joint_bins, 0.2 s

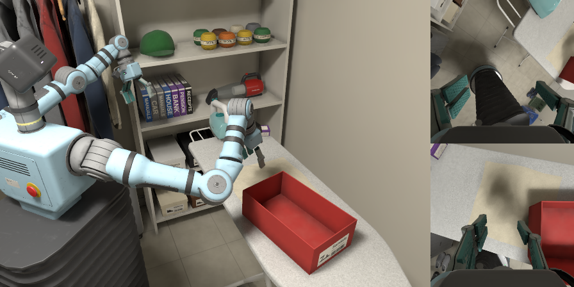R joints 36 67 97 63 -108 35, 406 -505 1012, 36 -10 -93, -50 -86 -10, 60. L joints 100 -13 15 25 -113 15, 520 17 1101, -8 -34 -94, -12 -93 35, 120. Torso joints 293. Camera -481 -766 1624, 78 36 -52, 40 -92 -3

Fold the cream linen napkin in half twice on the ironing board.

122 128 133 123 129 130 105 127 128 130 128 127 128 255 128
